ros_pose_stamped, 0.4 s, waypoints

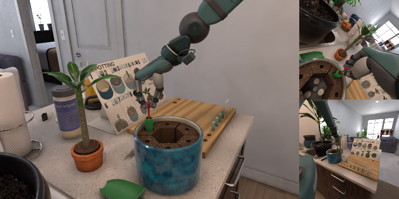R 423 484 1125, 1 4 -100, 63 77 3, 5, tips 15 35 124, 24 54 126, 7 56 126. Base. Camera -84 759 1358, 82 -45 -36, -49 -87 -3
pose: {position: {x: 0.4226, y: 0.4838, z: 1.1248}, orientation: {x: -0.337, y: -0.941, z: -0.018, w: 0.001}}
gripper: {position: 0.0049}
thumb: {thumb_x: 0.0150, thumb_y: 0.0349, thumb_z: 0.1244}
index: {index_x: 0.0238, index_y: 0.0540, index_z: 0.1258}
middle: {middle_x: 0.0068, middle_y: 0.0556, middle_z: 0.1255}
base: {forward: 0.0000, left: 0.0000, turn_left: 0.000}

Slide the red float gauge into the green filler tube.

pose: {position: {x: 0.4220, y: 0.4829, z: 1.1008}, orientation: {x: -0.337, y: -0.941, z: -0.023, w: 0.000}}
gripper: {position: 0.0010}
thumb: {thumb_x: 0.0150, thumb_y: 0.0372, thumb_z: 0.1237}
index: {index_x: 0.0235, index_y: 0.0520, index_z: 0.1249}
middle: {middle_x: 0.0067, middle_y: 0.0538, middle_z: 0.1246}
